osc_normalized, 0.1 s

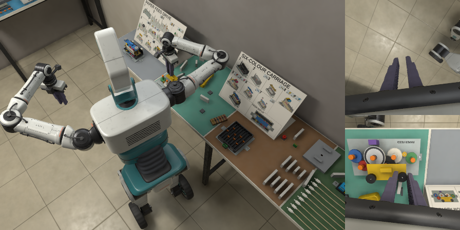R 354 -375 896, 1 1 -100, 100 1 1, 24. L 470 261 937, 0 0 -100, -69 -72 0, 19. Base. Camera -701 169 2150, 51 -26 -82, -52 -85 -6

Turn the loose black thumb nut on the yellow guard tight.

[0.001, 0.001, -0.002, 0.000, -0.002, -0.023, 1.00, 0.000, 0.000, 0.000, 0.000, 0.000, 0.000, 0.71, 0.000, 0.000, 0.000]
